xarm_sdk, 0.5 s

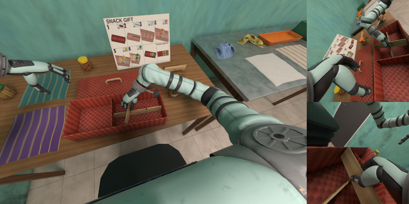R 389 5 80, -13 16 -98, -22 96 18, 0, tips 17 38 103, 18 52 108, 3 43 103. L 451 221 252, 0 0 -100, -57 82 0, 56, tips 13 -5 104, 18 -74 105, 3 -73 105. Base. Head -17 52. Camera 134 -21 543, 48 -18 -86, -29 -96 4
right.set_servo_cartesian([389.0, 4.8, 80.4, 169.3, -4.9, -165.9])
right.set_gripper_position(0)
right.move_thumb(17.3, 37.7, 102.8)
right.move_index(17.7, 52.1, 107.5)
right.move_middle(2.9, 42.5, 102.9)
left.set_servo_cartesian([450.9, 220.5, 252.2, -179.8, 0.2, -145.3])
left.set_gripper_position(589)
left.move_thumb(12.7, -5.2, 104.3)
left.move_index(18.0, -73.7, 105.5)
left.move_middle(3.3, -73.5, 105.4)
base.move(0.0, 0.0, 0.0)
head.move(-17.2, 51.7)

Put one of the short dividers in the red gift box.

right.set_servo_cartesian([389.6, 5.4, 79.4, 169.2, -5.0, -158.6])
right.move_thumb(16.5, 45.9, 99.2)
right.move_index(17.8, 49.8, 107.1)
right.move_middle(3.7, 37.3, 100.0)
left.set_gripper_position(591)
left.move_thumb(12.7, -5.5, 104.0)
left.move_index(18.0, -73.9, 105.5)
left.move_middle(3.4, -73.7, 105.4)
base.move(0.0, -0.1, 0.0)
